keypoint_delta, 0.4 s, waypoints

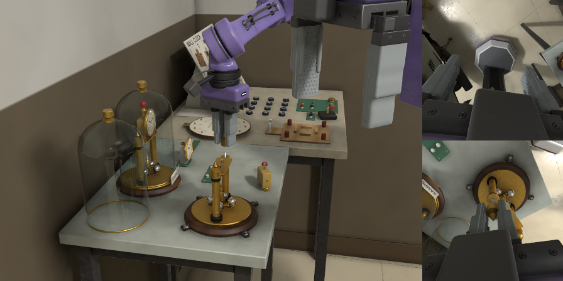R 23 382 963, 1 100 0, 80 -1 -60, 18. L 121 137 446, 0 100 0, -44 0 90, 94. Base. Camera 551, -1 37 93, 100 2 0

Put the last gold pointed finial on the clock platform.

R500513499511500486486500512 L500500500 B500500500
